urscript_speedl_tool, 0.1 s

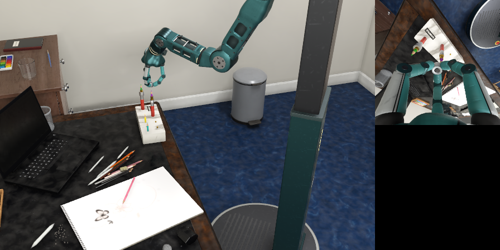R -168 938 1733, -13 99 -8, 53 1 -85, 15, tips 0 -17 150, 13 8 150, -14 8 149. Base. Camera 1145, -1 56 83, 100 1 0

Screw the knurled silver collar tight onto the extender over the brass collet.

speedl(in_tool([-0.012, 0.017, 0.002, -0.04, -0.03, 0.01]), a=5)
rq_move(254)
set_thumb([0.000, 0.000, 0.000])
set_index([0.000, 0.000, 0.000])
set_middle([0.000, 0.000, 0.000])
set_base([0.000, 0.000, 0.00])
